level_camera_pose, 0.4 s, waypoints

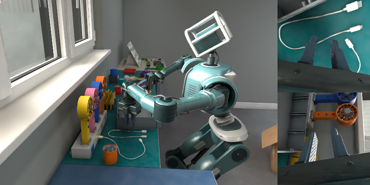R 12 459 1388, -70 16 -70, 1 -97 -23, 28. L -35 556 1056, 2 100 7, 85 2 -53, 28. Base. Camera 631, 1 34 94, 100 -2 0
R503615597430516430501403477028 L491639514502600507585502447028 B500500500

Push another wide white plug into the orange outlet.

R502615599428519434492402480028 L492639515504600508581501442028
